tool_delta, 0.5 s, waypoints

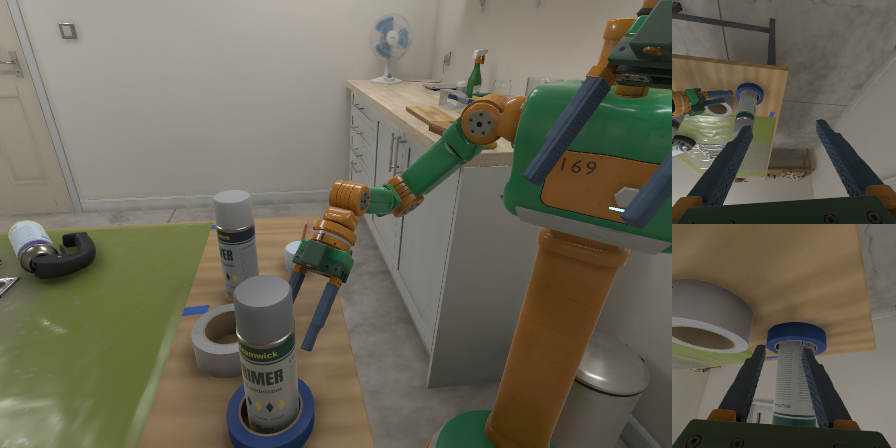R -59 392 424, -37 68 -64, 87 0 -50, 45. L 201 110 290, -51 84 -20, 36 0 -93, 80. Camera 1199, 0 45 89, 100 -1 0

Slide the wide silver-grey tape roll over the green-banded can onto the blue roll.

R476439492495505495500 L500500500500500500500
